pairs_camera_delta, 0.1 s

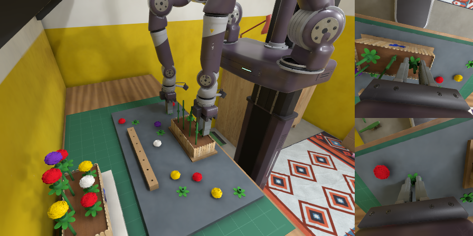R -45 -42 994, -2 82 57, 35 54 -77, 14. L 104 46 739, 1 83 56, 43 50 -75, 28. Base. Camera 564, 0 -82 -57

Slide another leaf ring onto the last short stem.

R: position x=+1 y=-8 z=-6 rotation rx=+0.0 ry=+0.0 rz=+0.1 grip=-14 | L: position x=+0 y=-8 z=-5 rotation rx=+0.0 ry=+0.0 rz=+0.1 | base forward=+0 left=+0 turn_left=+0.0
